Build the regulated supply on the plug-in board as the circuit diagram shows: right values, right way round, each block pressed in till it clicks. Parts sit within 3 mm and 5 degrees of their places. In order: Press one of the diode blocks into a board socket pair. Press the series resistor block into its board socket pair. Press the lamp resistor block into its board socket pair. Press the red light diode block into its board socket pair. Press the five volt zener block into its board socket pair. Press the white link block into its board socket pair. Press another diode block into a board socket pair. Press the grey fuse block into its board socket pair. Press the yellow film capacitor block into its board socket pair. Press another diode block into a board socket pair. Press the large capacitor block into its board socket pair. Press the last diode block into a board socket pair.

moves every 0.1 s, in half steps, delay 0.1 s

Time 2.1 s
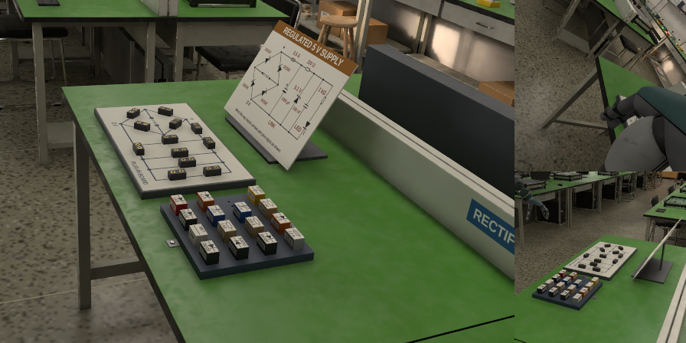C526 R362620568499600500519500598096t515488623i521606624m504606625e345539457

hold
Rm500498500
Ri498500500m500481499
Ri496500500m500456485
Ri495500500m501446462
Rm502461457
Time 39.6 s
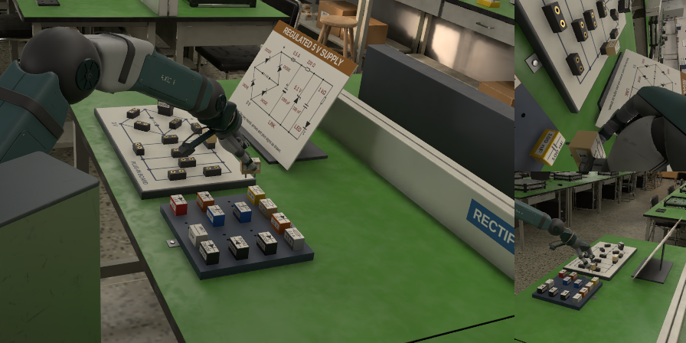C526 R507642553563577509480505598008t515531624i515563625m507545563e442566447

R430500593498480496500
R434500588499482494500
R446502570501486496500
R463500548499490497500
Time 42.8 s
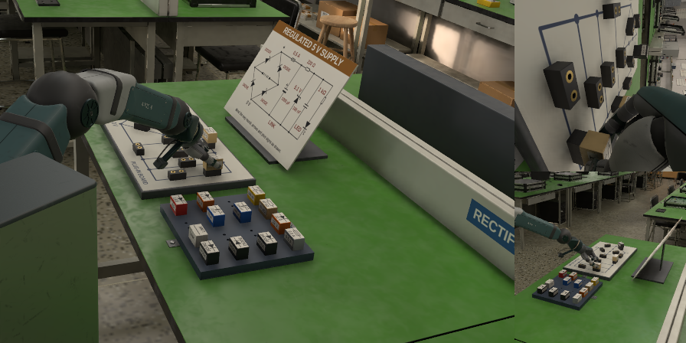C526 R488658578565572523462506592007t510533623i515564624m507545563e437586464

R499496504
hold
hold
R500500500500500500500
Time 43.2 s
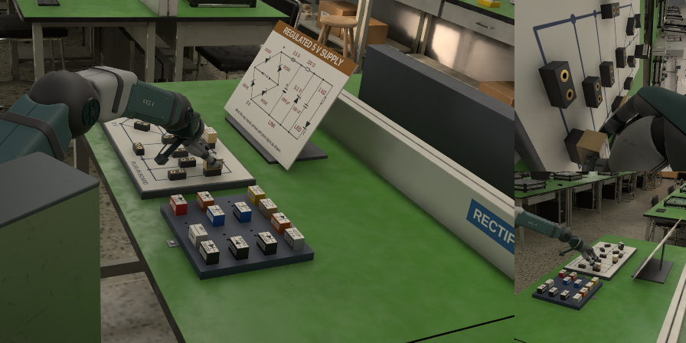C526 R488658578565573521462507592007t512532623i516564624m507545563e437586464

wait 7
Rt509545474i510455473
Rt504523491i504476491
Rt500499500i501500500
Rt500498500i500503500
Rt500497500i499504500
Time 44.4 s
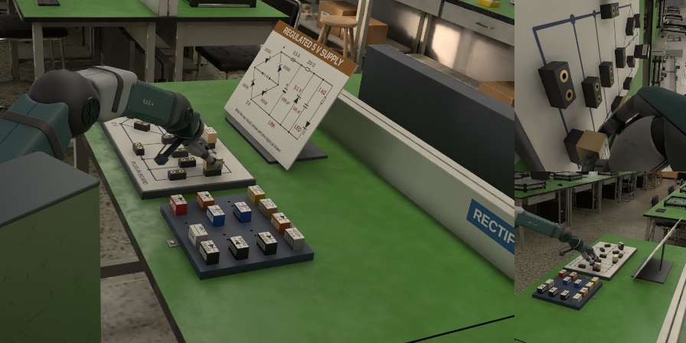C526 R488657578565573521462507592009t512531624i517565625m507545563e437585464

Ri499503500
hold
R500488500i500498500
R499472502i500497500
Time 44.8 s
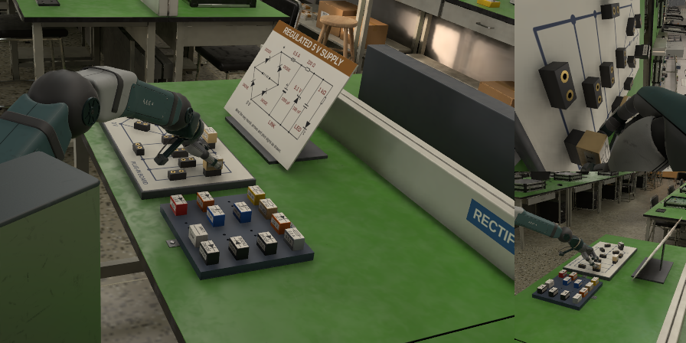C526 R488658578565573521462507592014t512528624i515569625m507545563e437586464

R499460497499504504500t501496500i500498500m500499502
R497458486504510512500
R495464468509524526500t502496500i500503500m500499506
R493472447515540542500m499500506
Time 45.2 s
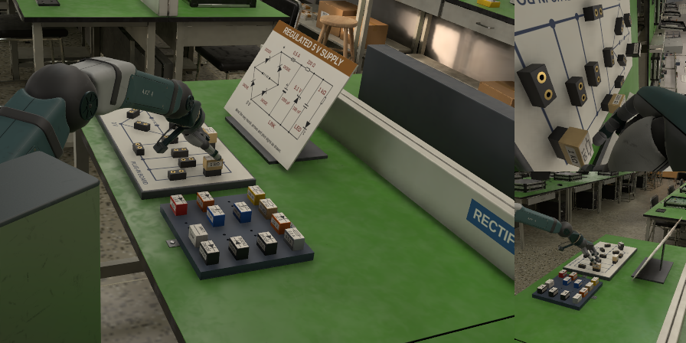C526 R487650576561577519467503594016t513525624i515566625m507544565e436579461

R491484434520550552500t502499501i500503501m499500506
R493492428522556556500m500500502
R493496425521556558500i500501500m500500502
R491496424522556556500m500500502
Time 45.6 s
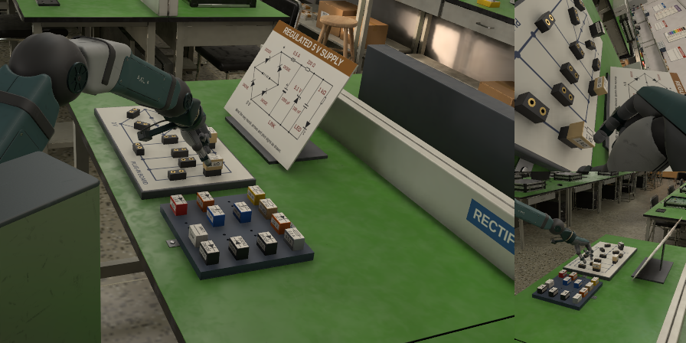C526 R484647562535593515506482598019t515523624i515570626m506543571e435566450

R491498424522556556500
R492500422522556556500m500500502
R492502422524558554500
R492502422525558556500
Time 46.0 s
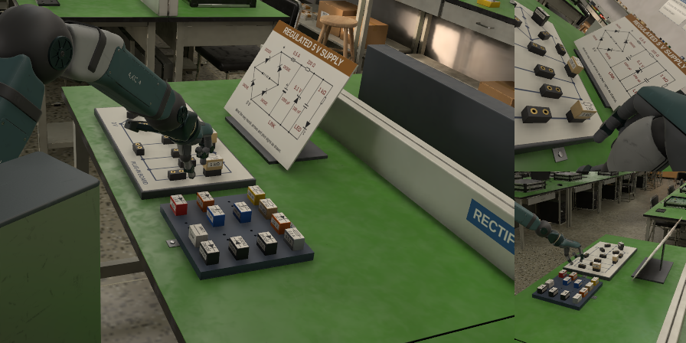C526 R481647548507597522548477585019t515523625i516571625m506543573e434558442

R490502421526556554500
R490502421525556553500
R490504433520548545500
R494504452515534532500
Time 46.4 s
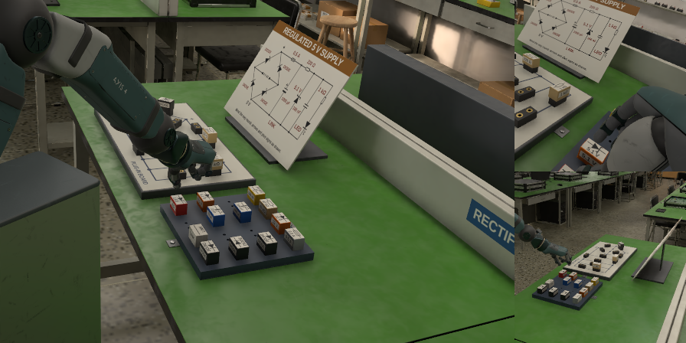C526 R478647532483588544584490553019t515523625i515571625m506543574e431550431

R496502473509520518500
R499500490
hold
hold
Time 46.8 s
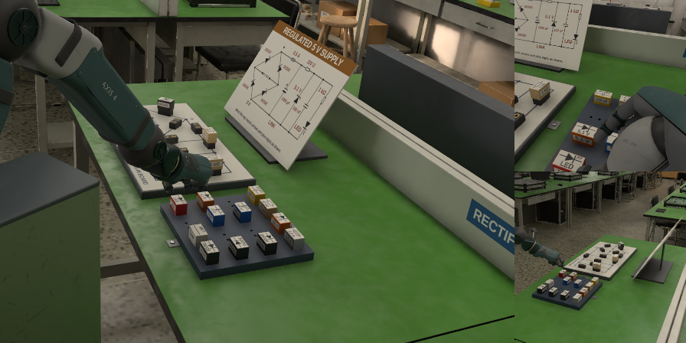C526 R476647526478581554593500537019t515523625i515571625m506543574e429548427

R501500503
R499506509
R496512517500498500500
R494522527500496500500
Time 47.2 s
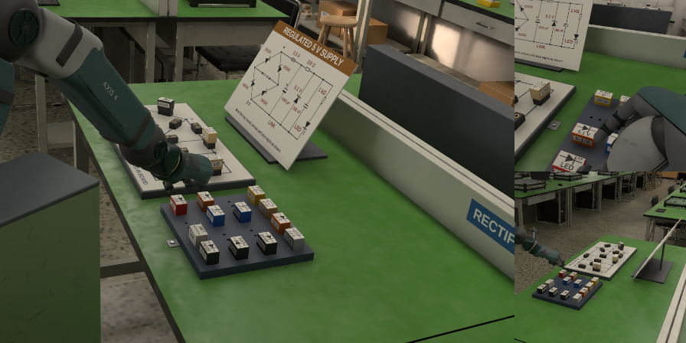C526 R476648527478581554593500538019t515523625i515571625m506543574e430548428

R492528530500496500500
R493532529500496500500
R494532523
R497532515500498500500
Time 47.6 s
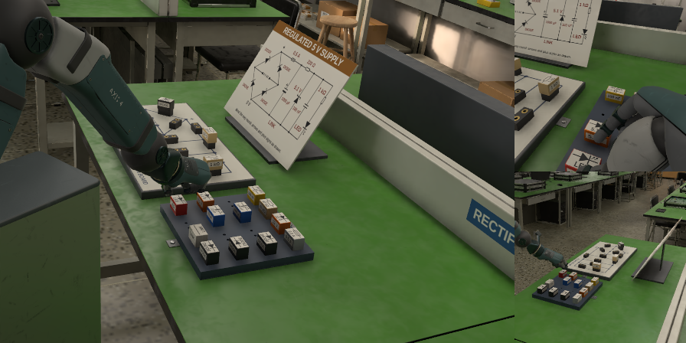C526 R475653532476581553592500540019t515523625i515571625m506543574e432552434

R498532506t500506500i499496500
R499526502
R500518500t500506500i500495500
R500508500t500505500i500495500
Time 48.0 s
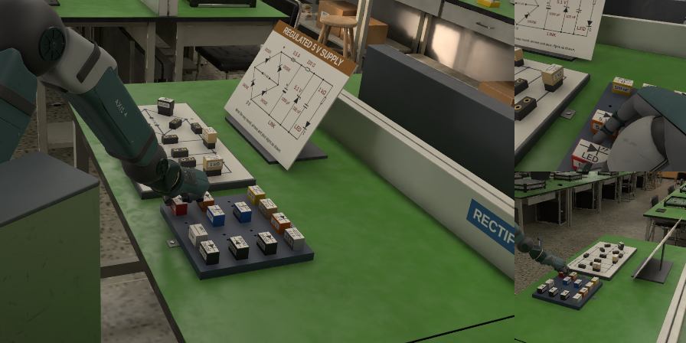C526 R474660534476581553591501541013t515528625i515568625m506543574e434555439

Rt500505500i500495500
Rt500502499i500499499
R500502500t502516495i503484495m500500499
Rt503531487i505470487m500500497
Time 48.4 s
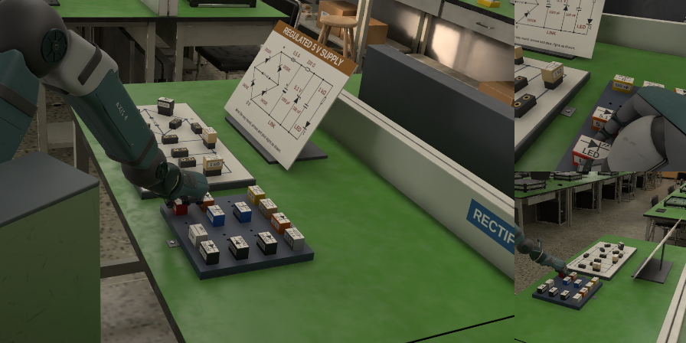C526 R474661534476581553591501541010t515530625i515565625m506543574e434556439

Rt505540479i507462480
R500498500m500500497
R502488501t505539480m500500497
R502476501m500500497
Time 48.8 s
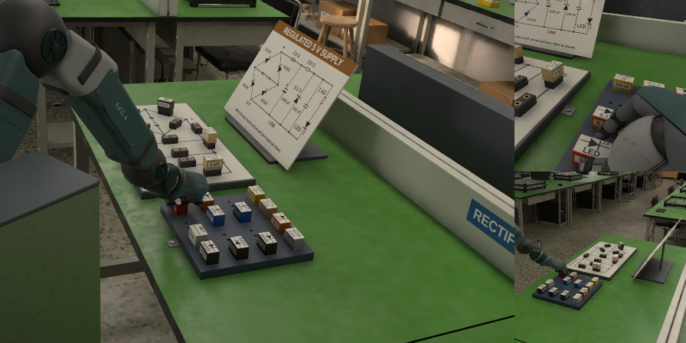C526 R474661534476581553591501541007t515532624i517564625m506543570e434556439

R501454498m500500497
R501438498
R507438493500502500500m500500497
R517448482502506501500
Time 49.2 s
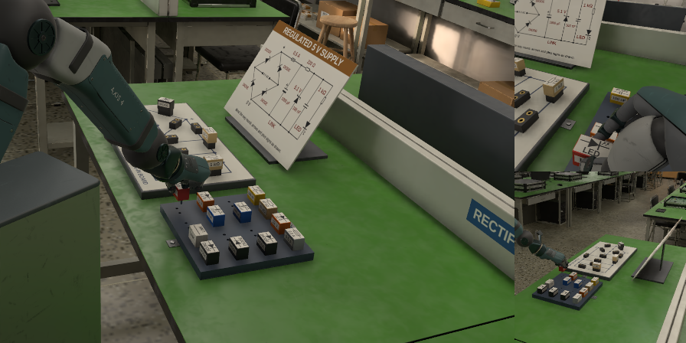C526 R475650534476581553591500541007t515532624i516564625m506544567e431552434

R540460459502514504500m500500497
R561470435504522505500
R574482422506528506500
R579494418506530506500m500501499
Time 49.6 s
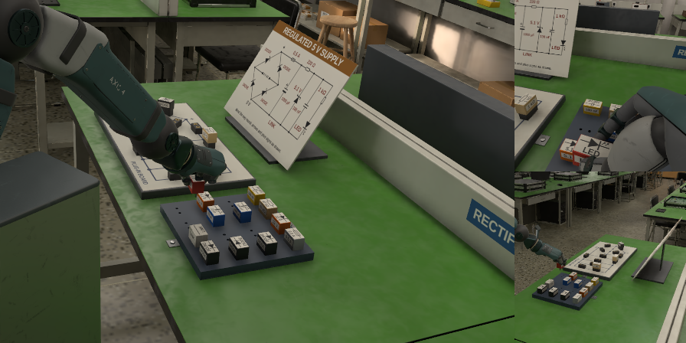C526 R484642524480579558596502529007t515532624i516564625m507544564e430547426

R580500417504530508500
R581502415506530506500
R581502415506530506500
R578502420506530506500
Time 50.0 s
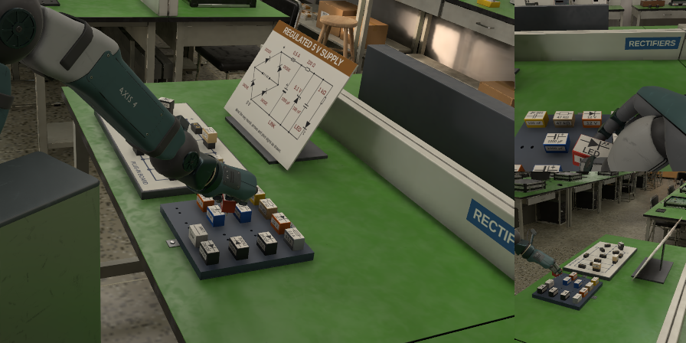C526 R501642507490575565599507508007t515532624i516564625m506544563e432545419

R562502436504524505500
R543502454503516502500
R524502475
hold
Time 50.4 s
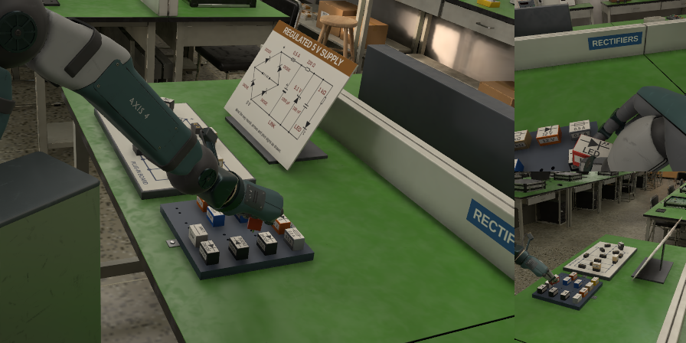C526 R512642495497573568599510493007t515532624i516564625m506544563e435545415

hold
hold
R501500498500500500500
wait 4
B501500499
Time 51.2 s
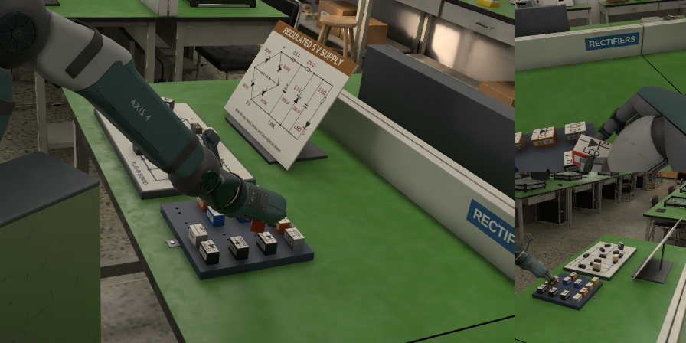C526 R513642494498573568599510493007t515532624i516564625m506544563e435545415

Rt507538480i507463480m500501500 B504500497
B510500494
B515500491
B520500488
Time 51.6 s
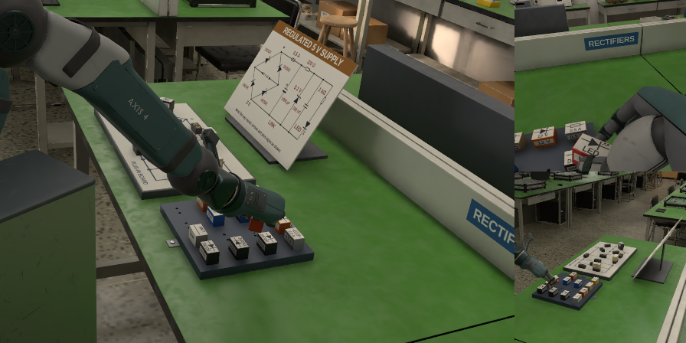C526 R512642495499573568599510491008t518532624i515564625m507545563e433545417

B525500485
B530500482
Rt502538480 B534499479
R501500498 B539499476
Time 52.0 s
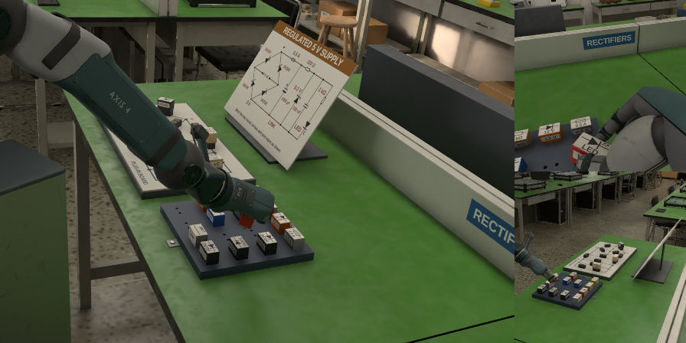C526 R508642498502573568599510487008t519532624i515564625m507545563e427545422

B544499475
B548499473
Rt501538481 B551499469
B555498466
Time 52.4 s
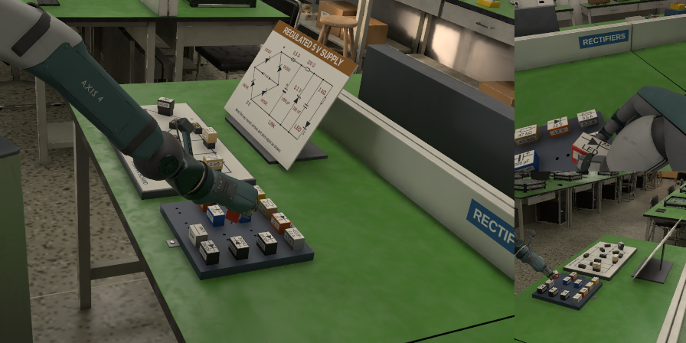C526 R502642502507573568597510479008t519532624i515564625m507545563e416545432

B559498464
B562498464
B565498462
Rt501538481i508462480 B567497459
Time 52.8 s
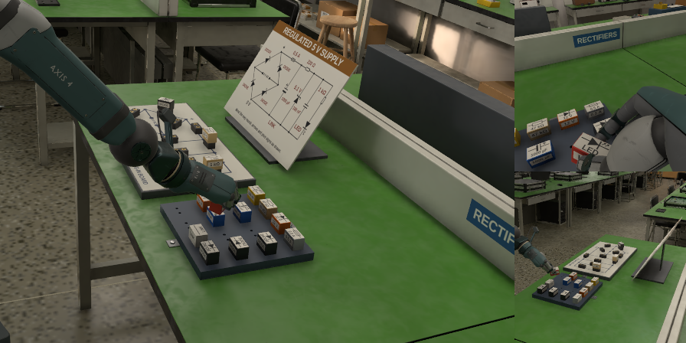C526 R494642508514573567595510469008t519532624i515564625m507545563e401545448

B569497458
B571497459
B573497458
B575497456
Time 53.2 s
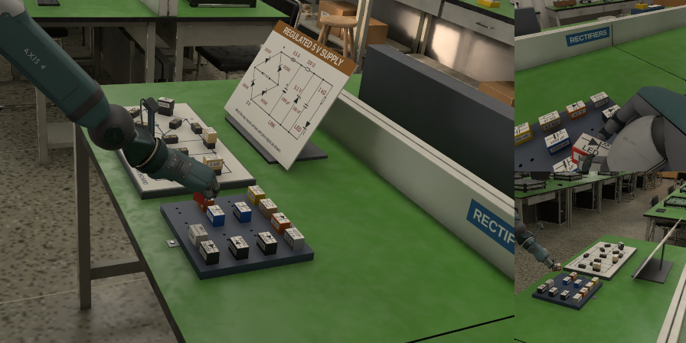C526 R486642517523573564590510457008t518532624i515564625m507545563e386545469

B576497455
Rt501538480i508462479 B576497455
R501500498 B576496454
B576496455
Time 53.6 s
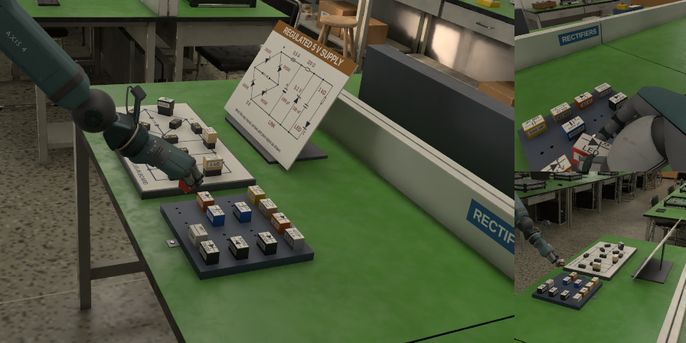C526 R477642529533573560582510444008t517532624i515564625m507545563e370545500

B576497456
B575497458
B574497456
B572497457
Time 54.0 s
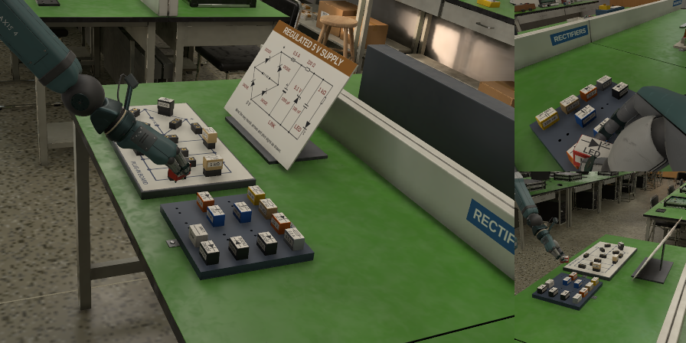C526 R472642539539573556575509435008t514532624i515564625m507545563e363545519

B570497459
B568497459
B566497461
B563497464
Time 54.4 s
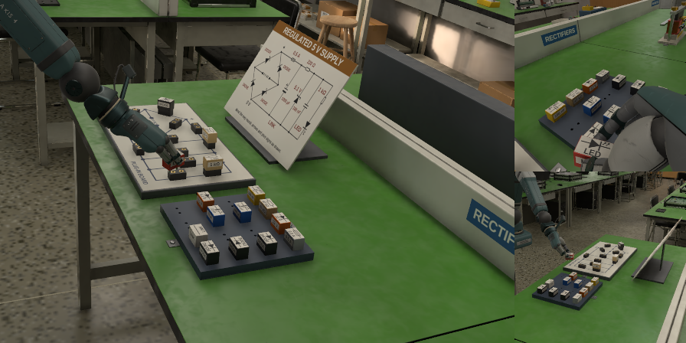C526 R468642550546573550566509426008t513532624i515564625m507545563e357545545

B560497466
B556498468
B553498470
B549498472
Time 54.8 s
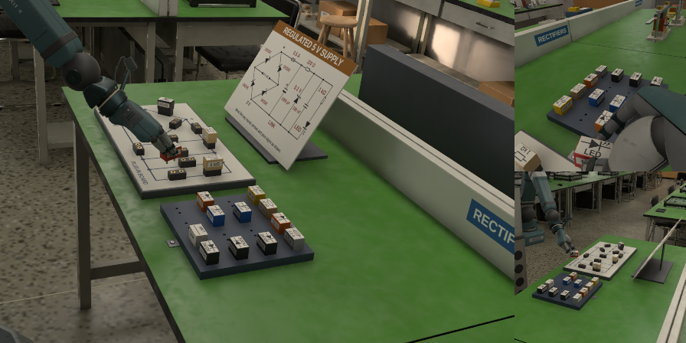C526 R466642561551573545558509419008t513532624i515564625m507545563e355545567

B545498474
B541498478
R500500500t507537481 B536499481
B531499484
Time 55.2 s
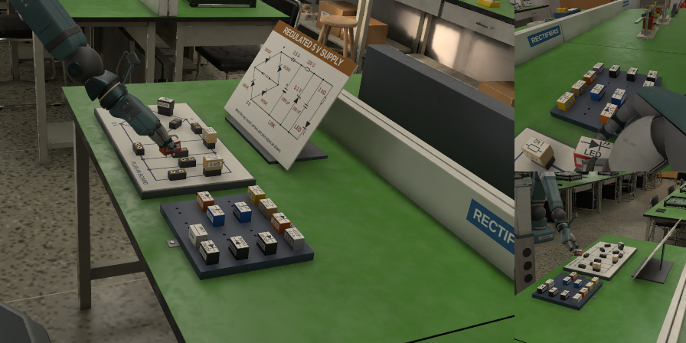C526 R464642568555573540550509414008t512532624i515564625m507545563e355545587

B527499487
B522499490
B517499494
B512499495
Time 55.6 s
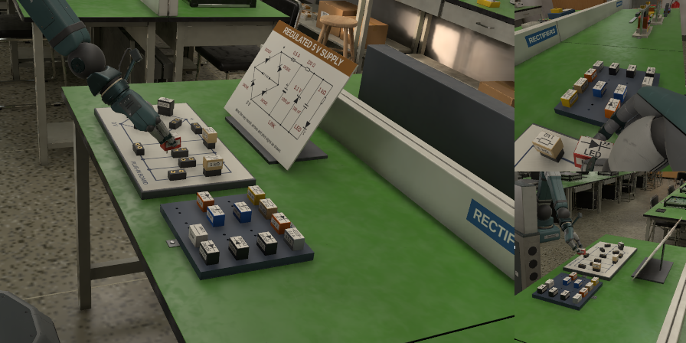C526 R464642573556573538547509412008t513532624i515564625m507545563e356545594

Rt508538481 B507499497
hold
hold
hold
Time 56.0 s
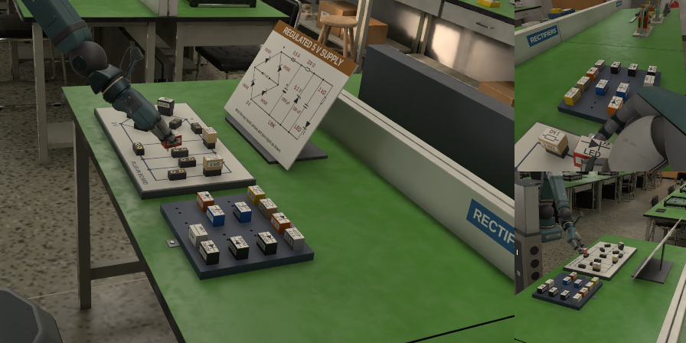C526 R464642575556573538547510412008t514532624i515564625m507545563e356545598

hold
hold
hold
hold
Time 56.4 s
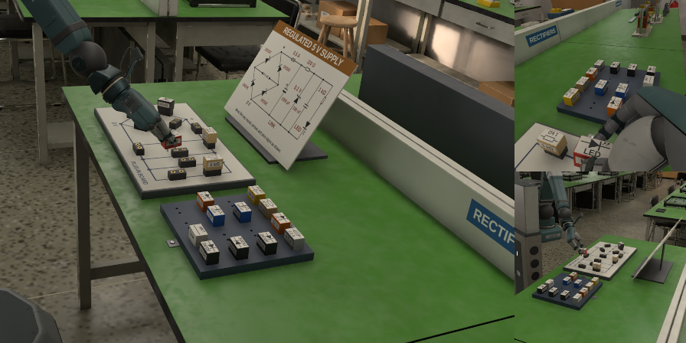C526 R464642574556573538547510412008t514532624i515564625m507545563e356545597

hold
R504506493503504499500 B500500500
R509512487507508497500
R513520480508510496500
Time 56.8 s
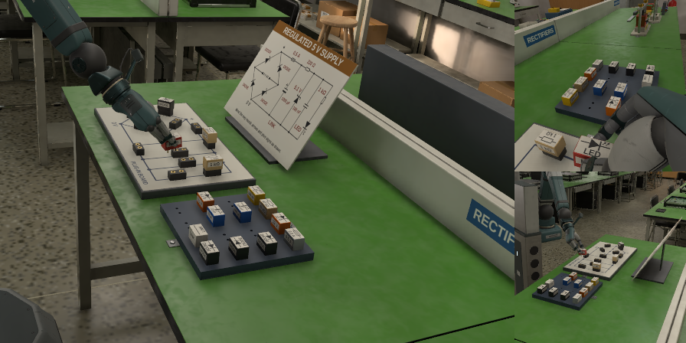C526 R465644572558572538544511411008t514532624i515564625m507545563e357546597

R513526477509512494500
R511530481508510496500t508538481
R509528487507508497500
R504524493
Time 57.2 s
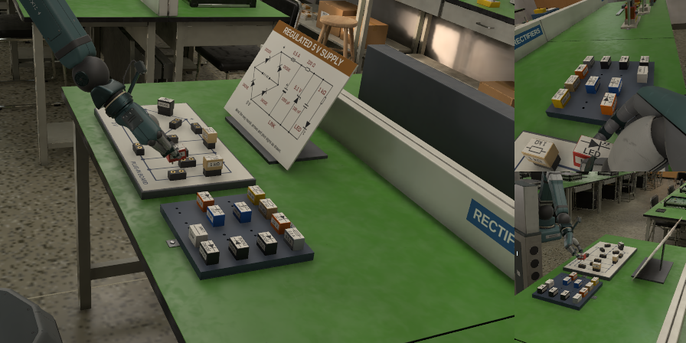C526 R468649569563568538539515409008t515532624i515564625m507545563e362548595

R499518497
R498516499
R500514500
R501514503
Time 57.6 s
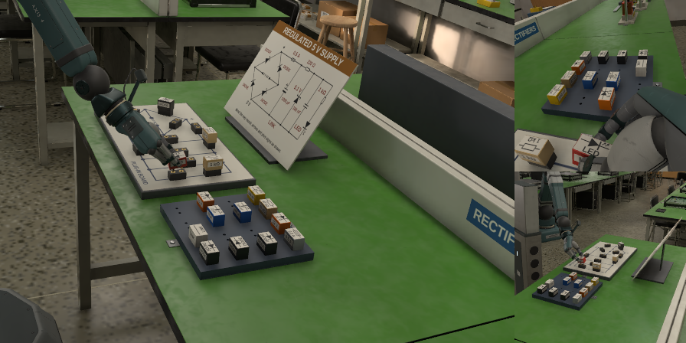C526 R468653568564567538538515409008t517532624i515564625m507545563e365550593

R501514506
R499512504499498502500
R499512504
hold
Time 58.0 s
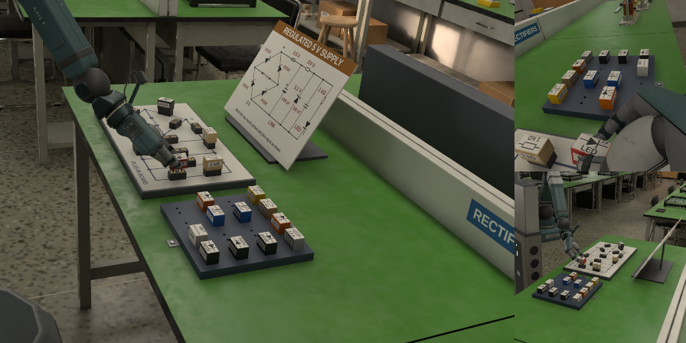C526 R468653569564567538539514409008t519532624i516563625m507545563e366551593

hold
R497498501
R496486499502502501500t501538481i507463480
R498486499
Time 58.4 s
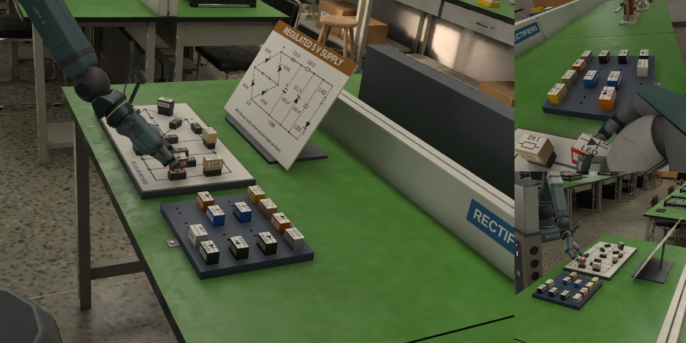C526 R468653569563568538539515409008t519532624i515563625m507545563e365550593

R498492499
hold
hold
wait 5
R501500503484488502500
